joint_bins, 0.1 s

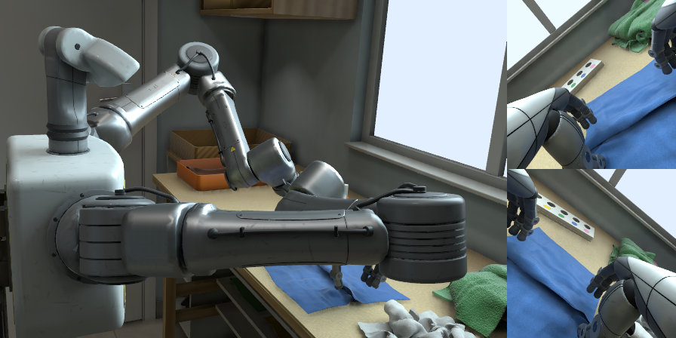R joints 87 57 -86 134 52 -82 102, 577 -101 43, 0 0 -100, 100 -2 0, 51, tips 13 17 134, 25 84 135, 6 84 135, -11 85 131. L joints 113 53 -116 132 51 -60 115, 586 82 43, 1 0 -100, -100 2 -1, 51, tips 13 -17 134, 25 -84 136, 7 -85 135, -11 -85 131. Torso joints 529. Base. Camera -30 -917 517, 40 88 -25, 91 -41 5

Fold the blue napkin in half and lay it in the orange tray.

127 127 127 128 126 128 128 125 128 128 128 128 128 128 128 128 128 128 128 128 126 127 128 128 126 128 129 127 128 128 128 128 128 128 128 128 128 128 128 128 128 128 128 128
